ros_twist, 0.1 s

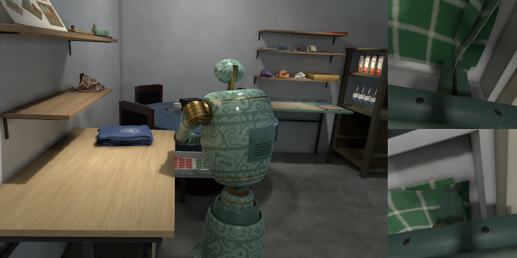R 468 -256 636, 1 2 -100, -56 -83 -2, 0. L 311 -127 642, 0 0 -100, -56 -83 0, 3. Base. Camera -1012 1104 1397, 77 -59 -26, -60 -80 5

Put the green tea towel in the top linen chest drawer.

right_twist: {linear: {x: 0.000, y: 0.000, z: 0.000}, angular: {x: 0.00, y: 0.00, z: 0.00}}
right_gripper: {position: 0.000}
left_twist: {linear: {x: -0.008, y: -0.006, z: -0.008}, angular: {x: 0.48, y: -0.34, z: 0.00}}
left_gripper: {position: 0.003}
cmd_vel: {linear: {x: 0.000, y: 0.000}, angular: {z: 0.00}}
